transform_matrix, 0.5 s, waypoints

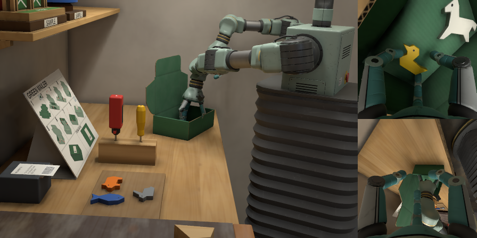R 558 -285 1070, 22 31 -92, -82 58 0, 54, tips 0 -35 147, 30 17 147, -30 17 146. L 553 -92 884, 5 25 -97, 24 94 26, 65, tips 0 38 146, 37 -20 146, -36 -19 146. Base. Camera -312 1636 1438, 45 -85 -27, -88 -48 5
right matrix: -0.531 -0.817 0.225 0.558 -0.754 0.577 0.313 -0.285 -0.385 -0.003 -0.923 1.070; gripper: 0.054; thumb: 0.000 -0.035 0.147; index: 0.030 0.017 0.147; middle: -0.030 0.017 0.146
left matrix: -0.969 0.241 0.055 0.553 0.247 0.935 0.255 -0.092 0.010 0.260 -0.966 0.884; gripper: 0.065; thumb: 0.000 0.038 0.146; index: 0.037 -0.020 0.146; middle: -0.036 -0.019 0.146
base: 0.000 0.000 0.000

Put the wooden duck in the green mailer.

right matrix: -0.531 -0.817 0.224 0.559 -0.755 0.577 0.311 -0.285 -0.384 -0.004 -0.923 1.070; thumb: 0.000 -0.035 0.146; index: 0.030 0.017 0.146
left matrix: -0.969 0.240 0.055 0.554 0.246 0.935 0.254 -0.092 0.009 0.260 -0.966 0.880; gripper: 0.075; thumb: 0.000 0.045 0.147; index: 0.040 -0.024 0.147; middle: -0.039 -0.023 0.147
